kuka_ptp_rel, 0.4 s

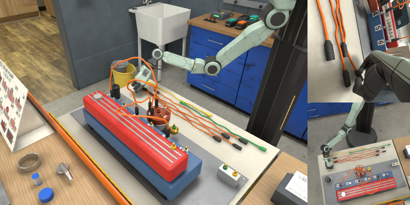R joints 25 36 69 30 -73 -94, 780 -222 815, 40 -34 -85, 55 83 -7, 4, tips 22 39 128, 24 71 129, 8 53 82, -13 49 73. Torso joints 568. Base. Camera 982 1008 1618, -20 -78 -59, -97 25 -1

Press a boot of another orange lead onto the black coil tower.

PTP_REL {A1 2.96, A2 2.51, A3 -7.51, A4 10.80, A5 -2.40, A6 -15.44}
GRIP(0.0)
SET_thumb({thumb_x 0.9, thumb_y -0.3, thumb_z 0.3})
SET_index({index_x 0.1, index_y 0.0, index_z -0.2})
SET_middle({middle_x 0.1, middle_y 0.6, middle_z -4.3})
SET_ring({ring_x 0.0, ring_y 1.4, ring_z -3.8})
